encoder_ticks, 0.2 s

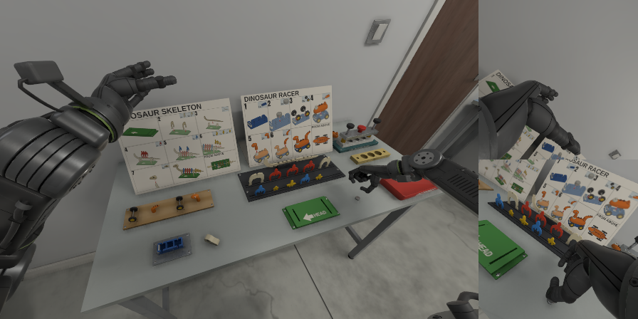R joints 14 76 -22 73 117 -57 -38, 465 -502 62, -9 30 -95, 96 29 1, 12, tips 14 21 90, 15 56 90, 6 36 62, -8 33 55, -18 33 50. L joints 57 35 -34 139 17 -74 141, 492 62 468, 52 -85 11, -85 -52 2, 81, tips 13 10 103, 18 -89 104, 3 -89 105, -11 -90 102, -24 -88 86. Torso joints 699. Base. Camera 135 -17 575, 72 -14 -68, -18 -98 0
2208,2915,1803,2874,3376,1396,1619,12,14,21,90,15,56,90,6,36,62,-8,33,55,-18,33,50,2701,2446,1663,3629,2245,1204,3655,81,13,10,103,18,-89,104,3,-89,105,-11,-90,102,-24,-88,86,699,0,0,2048

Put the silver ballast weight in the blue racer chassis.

2261,2856,1801,2715,3359,1324,1512,15,14,20,91,14,58,91,6,36,63,-8,33,56,-18,33,49,2701,2447,1663,3629,2245,1205,3655,81,13,10,103,18,-89,104,3,-89,105,-11,-90,102,-24,-88,86,699,0,0,2048
